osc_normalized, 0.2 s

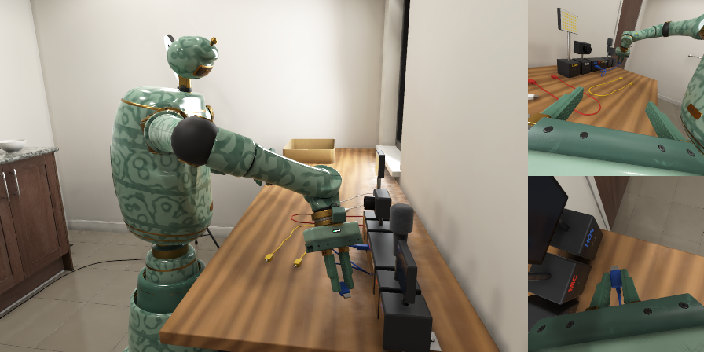R 503 -520 72, 15 -46 -88, -94 -33 2, 19. L 380 155 116, 22 -97 -7, -98 -22 0, 110. Base. Camera 363 -1189 468, -2 97 -24, 100 1 -3

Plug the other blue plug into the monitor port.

[0.008, -0.051, -0.005, -0.034, -0.017, 0.223, 0.99, 0.000, 0.000, 0.000, 0.000, 0.000, 0.000, -1.00, 0.000, 0.000, 0.000]
